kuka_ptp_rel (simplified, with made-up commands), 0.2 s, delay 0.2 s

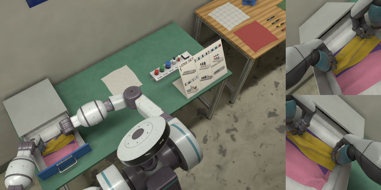R joints 97 3 -90 84 45 -80 79, 696 267 70, -14 0 -99, 98 11 -14, 0, tips 23 62 150, 30 80 154, 6 55 152. L joints 95 72 -88 99 73 -47 21, 703 450 70, -14 1 -99, -97 20 14, 0, tips 20 -47 154, 30 -63 155, 6 -59 154. Torso joints 474. Base. Camera -260 201 1742, 46 -27 -85, -57 -82 -5

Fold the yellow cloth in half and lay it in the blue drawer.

R: PTP_REL {A1 -0.10, A2 0.16, A3 -0.85, A4 1.30, A5 -2.74, A6 -0.19, A7 1.73}
L: PTP_REL {A1 -1.00, A2 0.99, A3 0.04, A4 1.40, A5 -3.10, A6 2.92, A7 2.05}
